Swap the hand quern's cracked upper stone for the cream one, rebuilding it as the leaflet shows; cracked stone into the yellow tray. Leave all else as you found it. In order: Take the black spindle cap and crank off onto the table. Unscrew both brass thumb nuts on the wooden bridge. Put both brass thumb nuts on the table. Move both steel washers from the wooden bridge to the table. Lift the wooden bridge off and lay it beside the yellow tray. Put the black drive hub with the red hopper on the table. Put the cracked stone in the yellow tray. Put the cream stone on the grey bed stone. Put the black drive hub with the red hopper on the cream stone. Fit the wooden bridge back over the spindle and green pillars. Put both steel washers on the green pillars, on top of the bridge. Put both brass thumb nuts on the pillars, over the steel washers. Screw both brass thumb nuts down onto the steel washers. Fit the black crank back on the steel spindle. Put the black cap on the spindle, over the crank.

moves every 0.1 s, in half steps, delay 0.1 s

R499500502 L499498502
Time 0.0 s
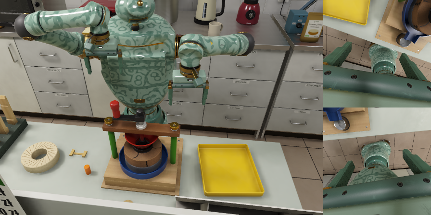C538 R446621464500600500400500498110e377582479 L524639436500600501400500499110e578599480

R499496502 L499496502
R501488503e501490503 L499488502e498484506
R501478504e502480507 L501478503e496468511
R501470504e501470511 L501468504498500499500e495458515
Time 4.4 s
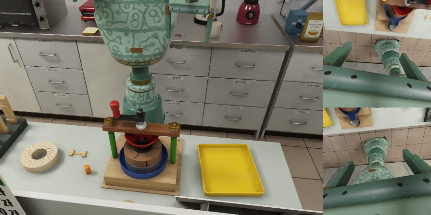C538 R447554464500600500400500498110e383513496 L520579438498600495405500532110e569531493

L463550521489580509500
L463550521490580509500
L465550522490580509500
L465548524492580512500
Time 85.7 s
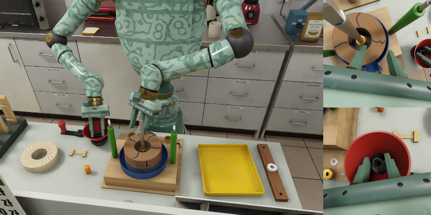C538 R434686441509579439401501486033e381612521 L479656417471589464423500563047e561580439

R499472522
R496454537
R491440545500498500500
R477440539502494502500
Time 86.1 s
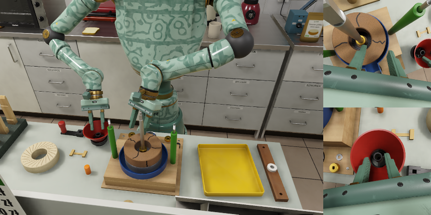C538 R433677448509579440401501486033e376606525 L478656417471589464423500563047e561580439

R458450523504488502500
R437476494506480501500
R417500466510474503521
R410512452510472503500
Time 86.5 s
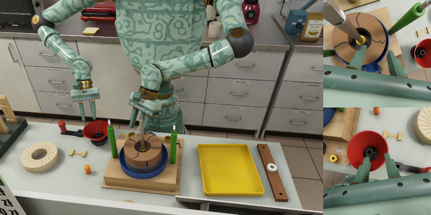C538 R420671447516582445404500472038e368591525 L479656417471589464423500563047e561580439

R407516451510470503500
R408518453511470505500
R408518455511472505500
R410522454511472505500
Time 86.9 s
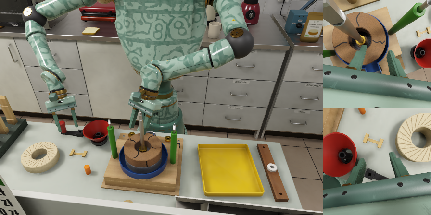C538 R401675437524586456412500453054e366585516 L479656417471589464423500563047e561580439

R416522456509472505500
R436518467507478505500
R457510479504484503500
R479506490
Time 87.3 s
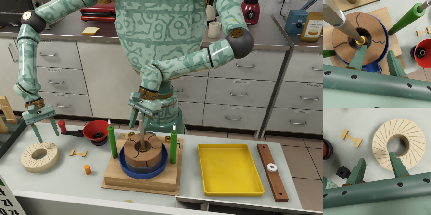C538 R387679429528589464421501439054e369588509 L478656417471589464423500563047e561580439

hold
hold
hold
hold
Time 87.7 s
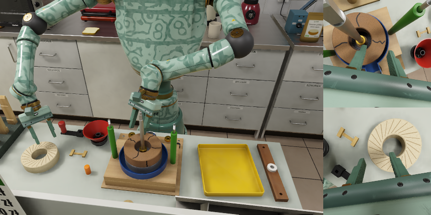C538 R386679428528589465421501438054e369589508 L478656417471589464423500563047e561580439

hold
R500498504
hold
hold
hold
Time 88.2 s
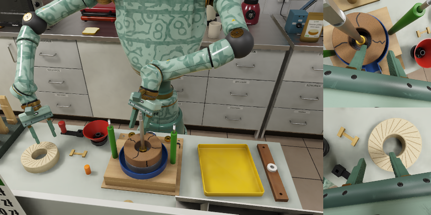C538 R386679429528589465421501438054e369588509 L478656417471589464423500563047e561580439

R509510489 L491510489
R517520478 L483522480502502500500
R521526475 L481528480
R516528482498498502500 L486528486
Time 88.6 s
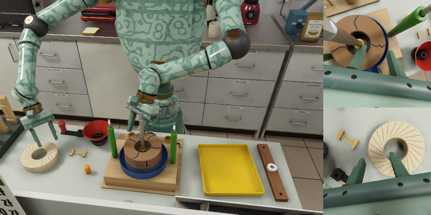C538 R389683425528589465421501438054e372592505 L476660414471589466423500564047e558582439

R509528489 L489528493
R503526496 L494528499
R504524498 L496524498
R502522498 L500520498
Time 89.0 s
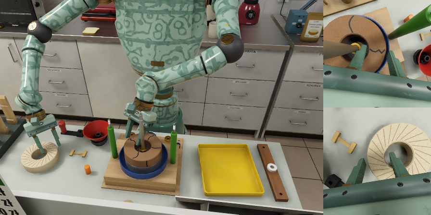C538 R390689424528589464422500438054e375596502 L474666413471589466423500564047e555586441

R502520498 L502518498
R502518500 L500518498
R502512502
hold
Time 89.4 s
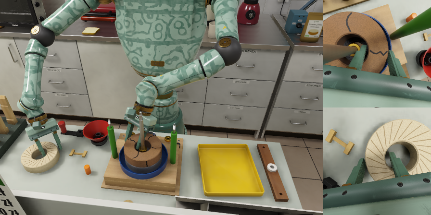C538 R391693423528589464422500438054e377599501 L474670413471589466423500564047e554589442

hold
R500498500500500500460 L502500502500500500460
R500498500500500500460 L502500502500500500460
R500498500500502500460 L500500502500500500460
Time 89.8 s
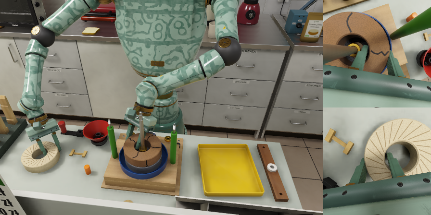C538 R390693423528589464422500438044e377599501 L474670413471589465423500564041e554589442

R500498500500502500490 L500500500500500500490
R500498500500500500490 L500500500500500500490
R500498500500500500490 L500500500500500500490
hold
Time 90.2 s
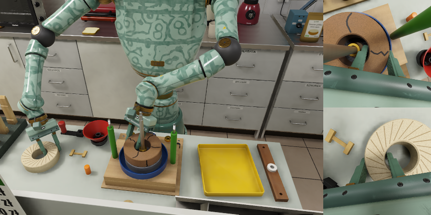C538 R391693423528589464422500438044e377599501 L474670413471589466423500564041e554589442

hold
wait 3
R498498500
R498498498
R498496498
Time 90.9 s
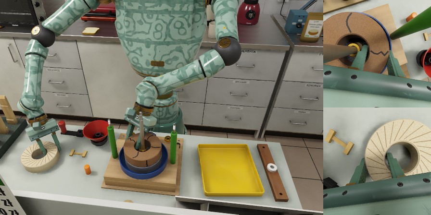C538 R390693423528589464422500438043e378599501 L474670413471589465423500564041e554589442

hold
hold
R500484500 L500488502
R500472500 L500478502
R500460498e478468505 L500466500
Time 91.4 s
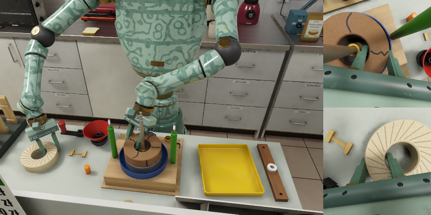C538 R390692423529589465421501438043e377598501 L474669413471590466423499564041e555588441

R500454502 L502460502
R498432502 L503448508e505468489
R498416502 L503438510e507462487
R504406500 L501426510e508458487
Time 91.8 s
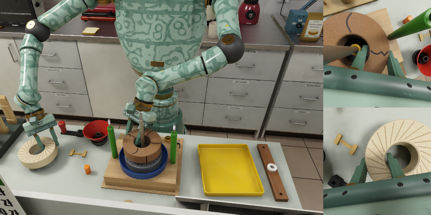C538 R390681423529589466421501438043e371589504 L474661413471590467423499564041e556582439

R516406500 L503418508e506448485
R539404493496502500500 L502408504e504440485
R564410492496504500500 L502404504e509442489
R581416490496504502500 L502400502e507438491
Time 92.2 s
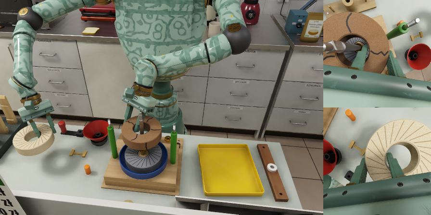C538 R395663422528589465420501439043e367581506 L474645414471590467423499564041e559572437

R589420489496504502500 L502398502e507434493
R593422489496502500500 L502398502e505434495
R595422489496502500500 L502398504e502436498
R595422489496504500500 L508400503e508436501
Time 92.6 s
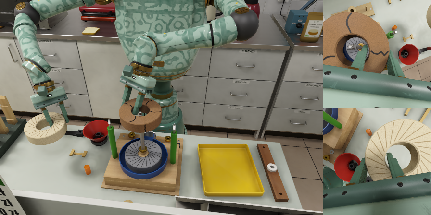C538 R413648420526590464418501442043e367578502 L474625414471590467423498564041e561559436

R593422489496504500500 L522408501e519440504
R593422489496504500500 L558434497e555458507
R596422490496504500500 L594466497e590476513
R597422488496504502500 L616484494
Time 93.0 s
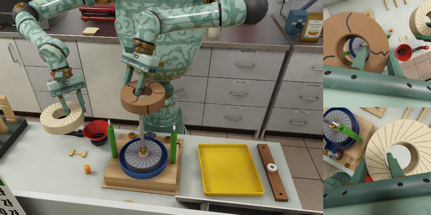C538 R432633418525589463416501446043e372576492 L481611414470589466423499564041e572551437

R595422488496504502500 L620492496
R593420489 L616502496
R594424491496502500500 L612518497
R596430490496504500500 L604538497
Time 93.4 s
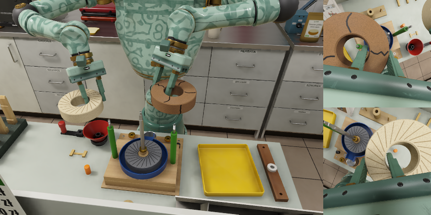C538 R452619416524590462414501449043e381571477 L505611412470589467423498564041e595554445

R602440490498504500500 L596554496
R605456489498504502500 L584570498
R608474491496504502500 L572582499
R608492491496506502500 L564588500
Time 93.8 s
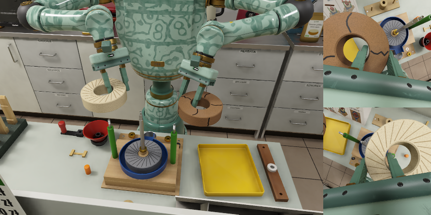C538 R474609413522590462412501452043e397566462 L524626411469589467424498564041e609564454

R604504492 L563588501e526538529
R582506494496504500500 L562586499e524536529
R556504499 L562588499e519532526
R527500503 L561588501e515534524
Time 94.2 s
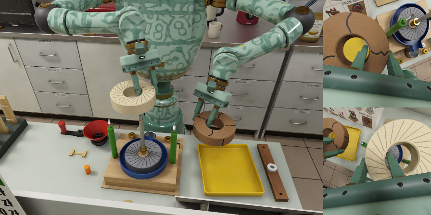C538 R494611411521589460410501456043e413567455 L538646410470589467424498565041e614572460

L561586501e511532521
L561586501e506530517
R496492502498500504500 L558582499e501530512
L548564500e499526508
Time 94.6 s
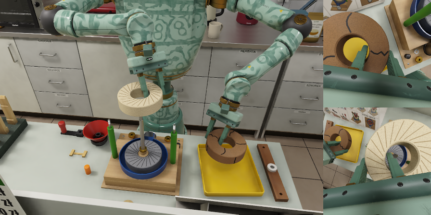C538 R496612411521589460410501456043e415567454 L550667410469589467424498565041e616579464

R498492504497500504500 L534540500e497520504
L516514500e496508500
L504500503e498504500
Le500502500
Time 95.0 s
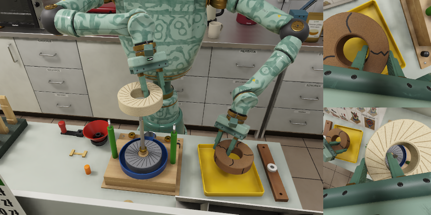C538 R496612411520589460410500456043e415566454 L556676410470590467423498564041e616581465

L500492502496500497500
hold
hold
R497492504
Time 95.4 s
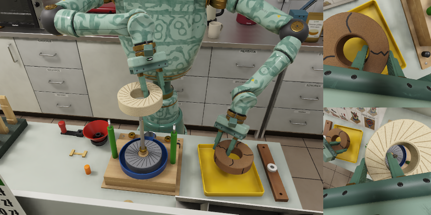C538 R496612411520589460410500456043e415567454 L556676410471589466423499564041e616581465

L502492502496500497500
hold
R497492506
hold
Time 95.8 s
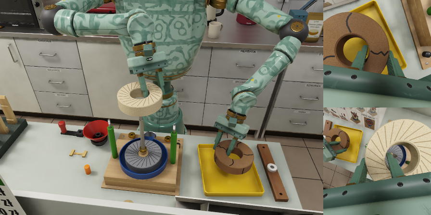C538 R496612411520589460410500456043e415567454 L556676410471589466423500564041e616581465

hold
hold
R498512504 L500510504
R499534506 L498528504
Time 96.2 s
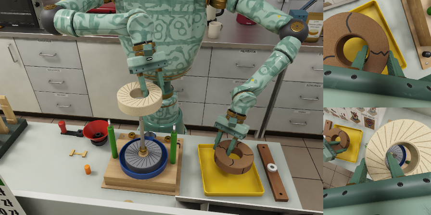C538 R496613411520589459410500456043e414567454 L556677410471589465423500564041e615582465

R499556506 L500542504
R497564504 L502542500
R497568506 L502534502
R497568506497500504500 L500518504
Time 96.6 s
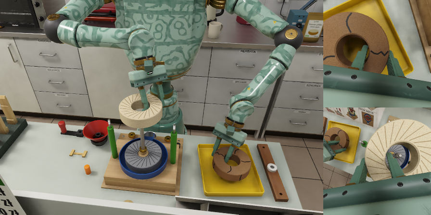C538 R496628411520589460411500455043e415577456 L556687410471589466423500564041e611588463

R497570506 L502510504
R499570506 L502508502
R499570506 L502508500
R499566506 L500508502
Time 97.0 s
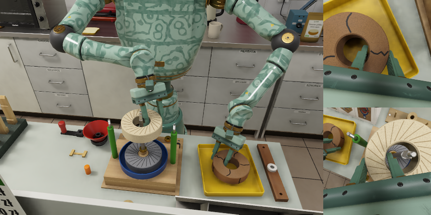C538 R496644411520589459411500455043e416587459 L556691410471589466423500564041e610590463

R499562506 L502508504
R499558506 L502506502
R500548504
R502538500 L502502502
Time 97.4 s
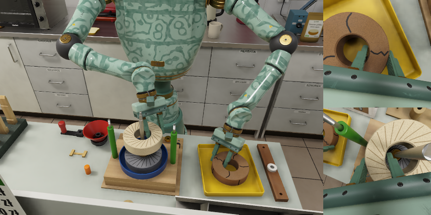C538 R496658412520589459410500455043e419594461 L556692410471589466423500564041e609591463

R502526500
R500520500
R500514502
R498512500
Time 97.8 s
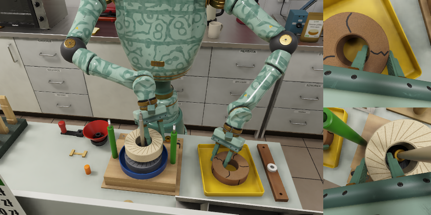C538 R497664411520589459410500456043e421597463 L556692410471589466423500564041e609591463

R496510502
R494508501
R494506499
R494504499
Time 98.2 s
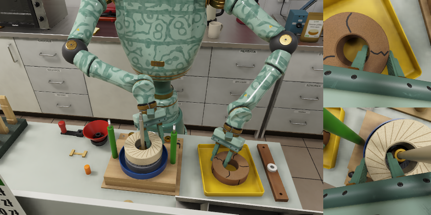C538 R496668411520589459410500456043e421599463 L556692410471589466423500564041e609591463

R496500500
hold
hold
R498494500
R498492498
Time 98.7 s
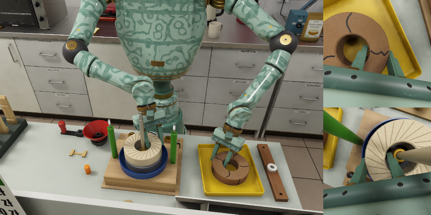C538 R495668411520589460410500456043e421599463 L556692411471589466423500564041e609591463

hold
hold
hold
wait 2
R500498502500500500510 L500502498500500500511
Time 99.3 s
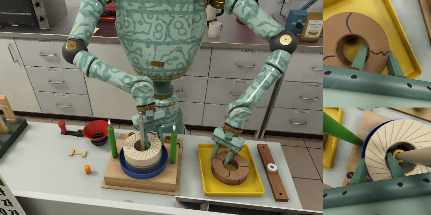C538 R495668410520589459410500456043e421599463 L556692411471589466423500564041e609591463

R500498504500500500504 L500500498
L500498498
R496500502 L500494502
R497492506 L505484505
